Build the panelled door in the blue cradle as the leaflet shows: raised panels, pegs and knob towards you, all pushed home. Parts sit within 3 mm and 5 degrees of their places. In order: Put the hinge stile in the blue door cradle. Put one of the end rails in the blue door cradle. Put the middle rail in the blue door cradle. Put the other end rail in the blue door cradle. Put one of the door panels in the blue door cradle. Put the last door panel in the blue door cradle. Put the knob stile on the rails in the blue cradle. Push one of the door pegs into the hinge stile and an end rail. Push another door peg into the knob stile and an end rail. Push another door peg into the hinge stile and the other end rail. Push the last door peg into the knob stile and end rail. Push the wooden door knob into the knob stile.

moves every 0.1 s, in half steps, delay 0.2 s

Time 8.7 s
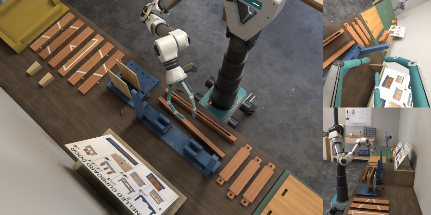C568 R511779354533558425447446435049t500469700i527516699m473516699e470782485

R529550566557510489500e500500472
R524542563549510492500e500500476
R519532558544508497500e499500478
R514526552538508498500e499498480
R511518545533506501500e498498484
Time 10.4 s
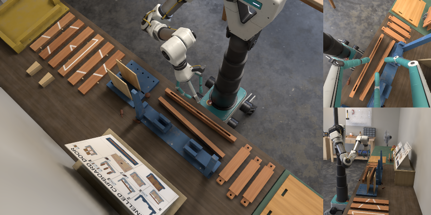C568 R519797381533590471433500425049t500469699i527516699m473516699e472783474

B483533515
B479541519
B476548522
B473552524
B470555526
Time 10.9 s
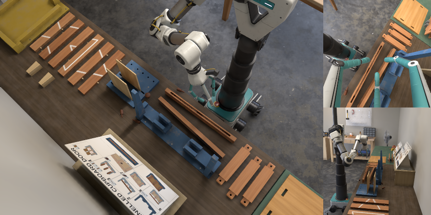C568 R541797374535590473438500422049t500469699i527516699m473516699e492784460

B469557527
B469557528
B470555527
B472552525
B475548522
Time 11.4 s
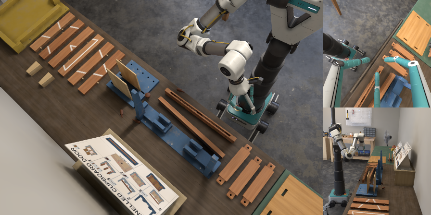C568 R584797364537590476446500416049t500469699i527516699m473516699e525783446

B478542519
B482534516
B487524512
B492515507
hold
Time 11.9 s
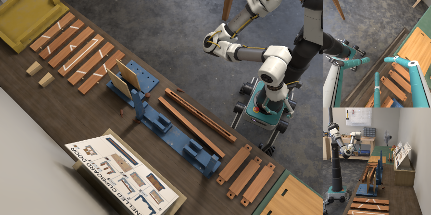C568 R616797359538590479452500412049t500469700i527516699m473516699e548783439

hold
hold
hold
hold
hold
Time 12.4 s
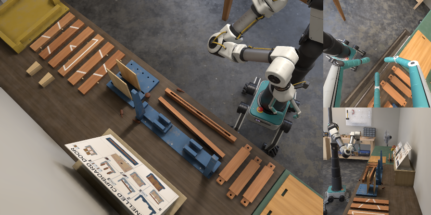C568 R618797360539590479453500412049t500469700i527516699m473516699e549783439

hold
hold
hold
hold
R479508507500502500500e463474532
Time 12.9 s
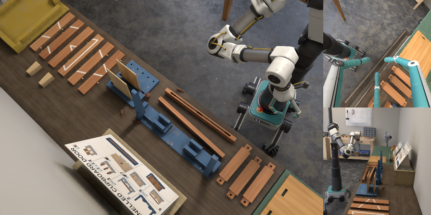C568 R618797359539590479453500412049t500469700i527516699m473516699e550783438

R449520512500504500500e443460562
R412536522500506500500e432454598
R387546528500508500500e442456619
R373554532500508500500
R367554531500508502500e464458621
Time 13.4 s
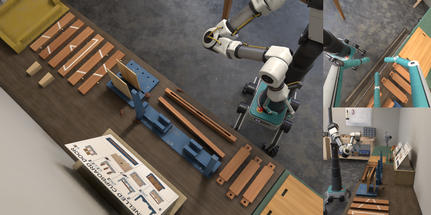C568 R608802362539590479451501413049t500469699i527516699m473516699e540777451

R367556531500508502500e475460613
R367556531500508502500e480456602
R367556531500508502500e480452592
R368554533498508502500
R367554531498510502500
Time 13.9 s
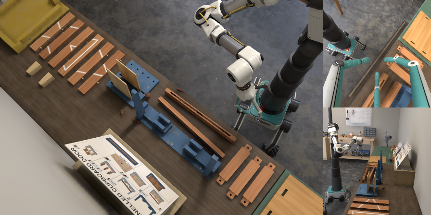C568 R579814368537590477446501416049t500469700i527516699m473516699e534768474

R367554531500510502500
R367554531500510502500
R365556531500510502500
R366556533500508502500
R370554533500508502500
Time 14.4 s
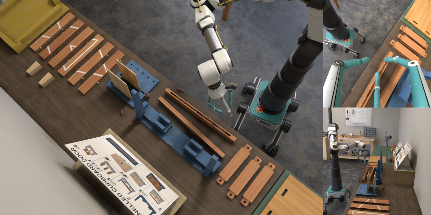C568 R550826374536590474440500420049t500469700i527516699m473516699e532759485

R389546528500508502500
R412536522
R448520514500504502500
hold
R494500503
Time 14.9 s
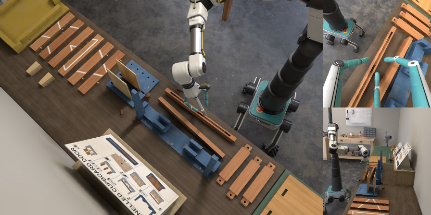C568 R526837380534590472436500423049t500469700i527516699m473516699e531757486

hold
hold
hold
R506514499
R508534499498500500500
R510556498
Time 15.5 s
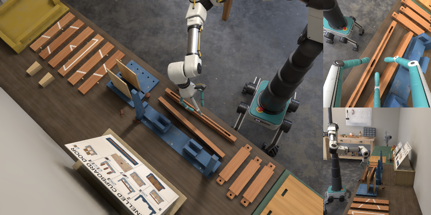C568 R523838381533590472435500424049t500469700i527516699m473516699e531757486

R508568499
R506568501
R504560501
R505544503
R507530505
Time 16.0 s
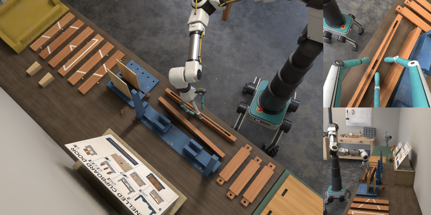C568 R524851380534590471436500424049t500469700i527516699m473516699e534763484

hold
hold
hold
hold
Rt500512500i498499500m502499500
hold
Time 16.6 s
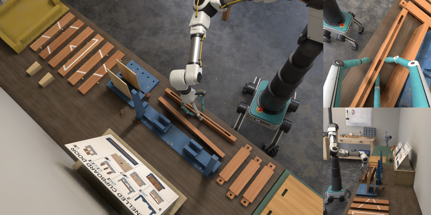C568 R524856381533590471435500424049t500469700i527516699m473516699e536766483

Rt500512500i498498500
Rt500513499i497497500m501498500
Rt500513498i497496500m502498500
Rt500514497i497496500m502497500
Rt500513497i497494499m503495500
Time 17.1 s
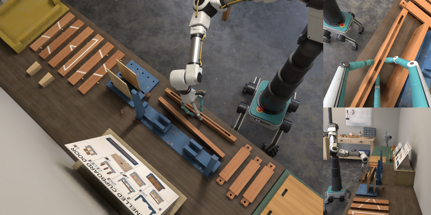C568 R525856381533590471435500424037t500485700i525516700m474516700e536766484

Ri496491499m503493500
R502498500t500512497i496489498m504491499
Ri496487497m504489498
Ri496486496m504488496
hold
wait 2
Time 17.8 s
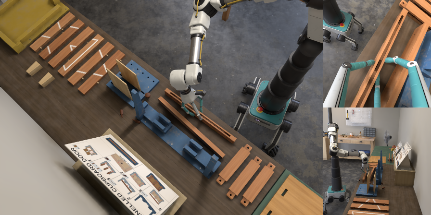C568 R524856381533590471435500424036t500485701i525515699m475515700e536766483

R502488500
R502474500
R500454498500502500500
R495436493
R480430479502502498500
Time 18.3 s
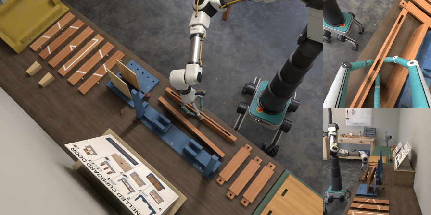C568 R524855381533590471436500424036t500484702i525513699m475514699e535765484

R464432461
R442434440504500497500
R427432424505500495500
R418430416505502495500
R418432414505502495500
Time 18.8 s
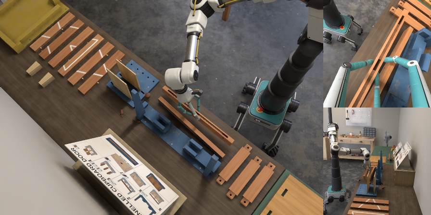C568 R518842375534590472435501424036t500484702i525513699m475514699e532762478

R422442419506502497500
R432456428504502497500
R453482449504502499500
R473506470
R490512487
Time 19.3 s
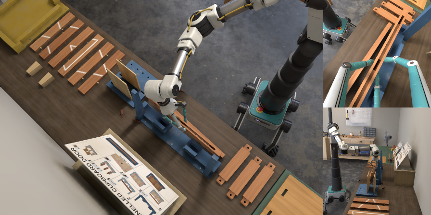C568 R500830356538589475434507425036t500484702i525513699m475514699e528760447

hold
hold
hold
hold
hold
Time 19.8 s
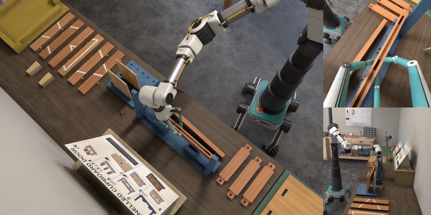C568 R497832353537590476434508426036t500484702i525513699m475514699e529760443

hold
hold
R505492503
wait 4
R494504489502496498500
R486512478505494495500
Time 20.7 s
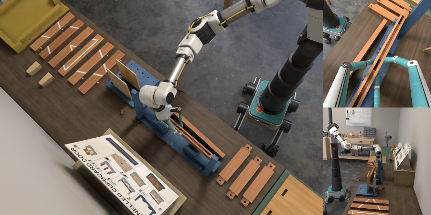C568 R497832353537590476434508426036t500484702i525513699m475514699e528760443

R486516478
R496514486
R500512498
R503512504
R503514504
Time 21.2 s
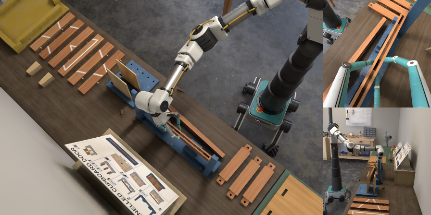C568 R495835350540589479436511424036t500484702i525513699m475514699e530758432

R504514501
R504514501
R504516501
R504518501
R506520501
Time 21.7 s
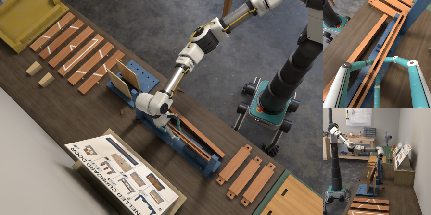C568 R495839350540589479436511424036t500484702i525513699m475514699e531758431

R504518501
R504516501
R503512504
R505508503
hold
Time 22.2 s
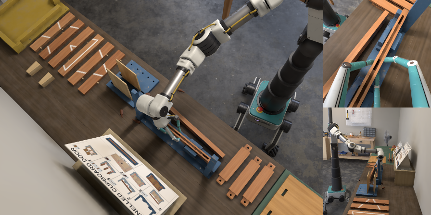C568 R495844350540589479436511424036t500483702i525513698m475514699e532759428

hold
R504496501t500511497i500502501m499501501
R504488501t500504499i500501500m500500501
R504458501t500499500i500499500m499500500
R504428501t500498500i501499499m499499499
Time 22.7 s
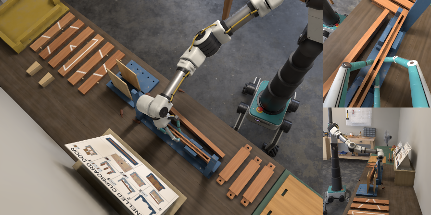C568 R495845350540589479436511424037t500484702i526514699m475515699e532759427

R505416503t500498500i502499500m499499499
R505424503t500498500i503501500m498501500
R505452503t500494499i505503500m495503500
R504474501t500488499i508506501m492505501
Rt500488498i505505501m494503501
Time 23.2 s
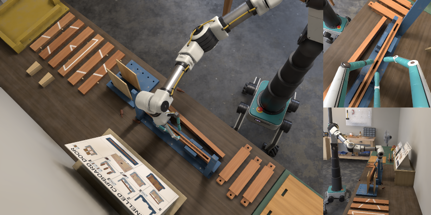C568 R494832350539589479436511424042t500480702i528514699m473515699e529757433

Rt500493499i501502501m498501501
Rt500499499i498500500m501499500
Ri497499500m503499500
Ri496498500m504498500
Ri496498500m504498500
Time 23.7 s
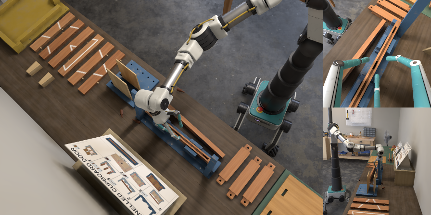C568 R495830350540589479436511424057t500468700i532518700m468518699e529757434

R516492499499494504500t500492500i504503500m496503500
R540482494495484509500t500486500i511506500m489506500
R573470488492470515500t500485500i512507500m488507500
R605460485489458520500
R629452482488448524500e499514545
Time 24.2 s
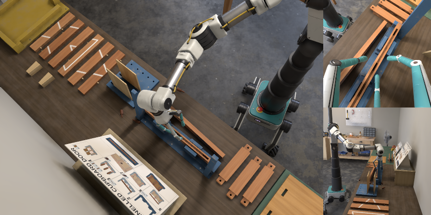C568 R499828349538591480442507419077t500455700i539522700m461522700e529759438

R636450478490442526500
R638456474490440526500
R635466471492440524500
R630480465493440521500
R623492460495438521500
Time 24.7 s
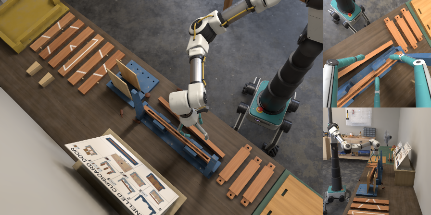C568 R523820345527595486475493403083t500452700i542524700m459524699e529761444

R618508451496438523500
R611524444496438523500
R606542439498438523500
R601556433499438520500
R598566428501436520500
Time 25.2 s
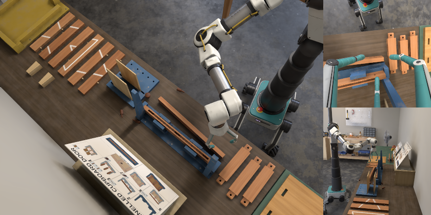C568 R550823334515599493527489404083t500452700i542524700m459524699e536766430

R595572424503436520500
R588570429503440520500
R574560442502450516500
R552540459502464510500
R527520480
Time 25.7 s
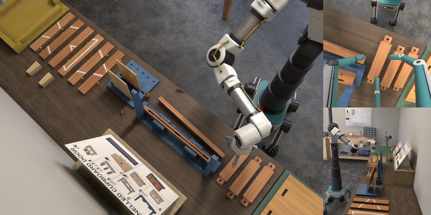C568 R567837321504600499564497424083t500452700i542524700m458524699e546768413

hold
hold
hold
hold
hold
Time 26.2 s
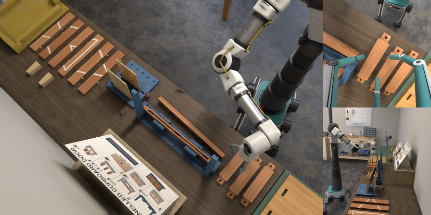C568 R571841317501600500573499432083t500452700i542524700m458524699e552768407

R504498499500500502500
hold
hold
R502498502
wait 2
R502516502t500503500i497498500m503498500
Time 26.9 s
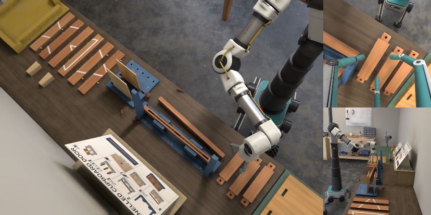C568 R571841317500600500573500432083t500452700i542524700m458524699e552768407

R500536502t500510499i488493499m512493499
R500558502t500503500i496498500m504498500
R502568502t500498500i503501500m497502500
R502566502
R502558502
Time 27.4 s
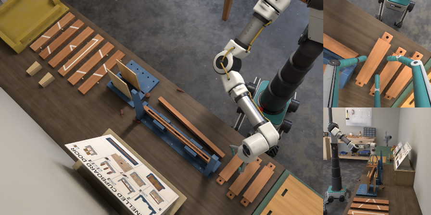C568 R571848317500600500573500432069t500457699i535520699m465520699e553770407

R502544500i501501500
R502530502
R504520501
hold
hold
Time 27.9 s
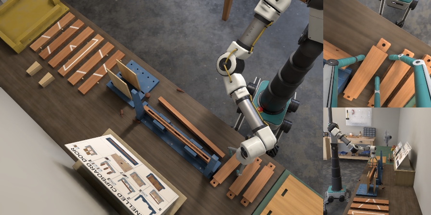C568 R571859317500600500573500432080t500453699i540523699m460523699e557773407

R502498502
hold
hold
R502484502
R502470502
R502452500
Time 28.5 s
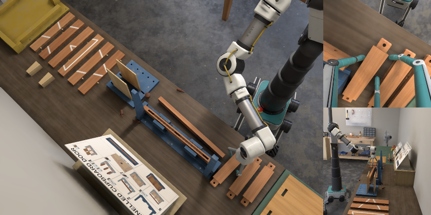C568 R571860317500600500573500432080t500453699i540523699m460523699e557773407

R502440500
R493432493500504500500
R482432489500506500500
R469444483500508500500
R464458479500510500500
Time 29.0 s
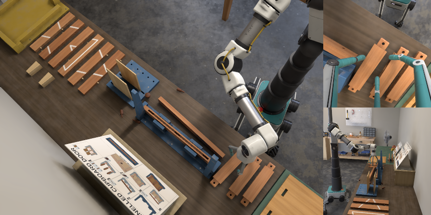C568 R570849316500600500572500431080t500454699i540523699m460523699e554771407

R473474482
R487486492
hold
hold
hold
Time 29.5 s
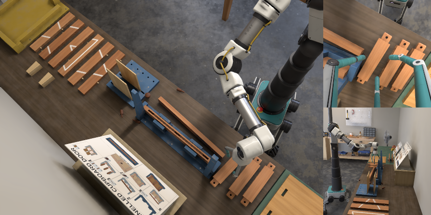C568 R564842313500600500569500427080t500454699i540523699m460523699e553767405

hold
R511512506
R520530513500500502500e503510506
R523550517
R518562513
R511564508
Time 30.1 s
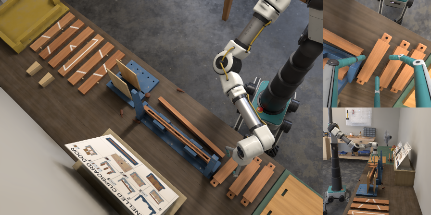C568 R566845314500600500569500428080t500454699i540523699m460523699e553769405

R507558505
R504544501500500500500
R504532501
hold
hold
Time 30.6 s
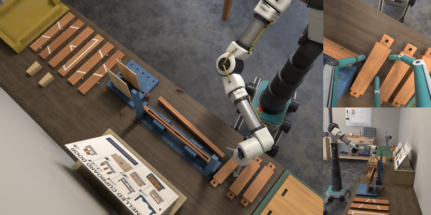C568 R567858315500600500569500427080t500454699i540523699m460523699e557772406

R502500502
hold
hold
hold
Rt500518500i483490500m517490500
hold
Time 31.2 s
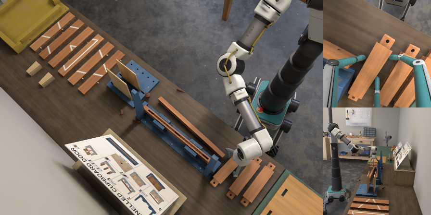C568 R567860315500600500569500427080t500454699i540523699m460523699e557772406

Rt500517500
Rt500519499i486488498m513489499
Ri484483497m515484498
Ri484479495m515480496
Ri485475493m515475493
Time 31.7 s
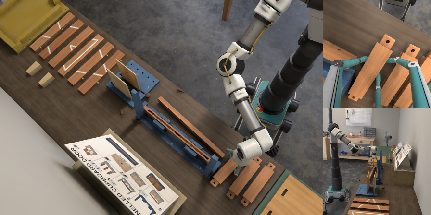C568 R567859316500600500569500427054t500463702i525519700m475519701e557772406

Ri489473493m511474493
Ri491474493m508474493
hold
hold
hold
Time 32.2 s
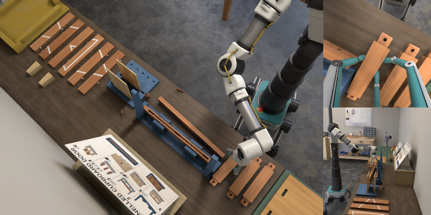C568 R567859315500600500569500427049t500455703i522510700m478511700e557772406

R502486502
R502472502
R505450503
R510434511496500503500
R525426530491500509500
R543424554486500514500
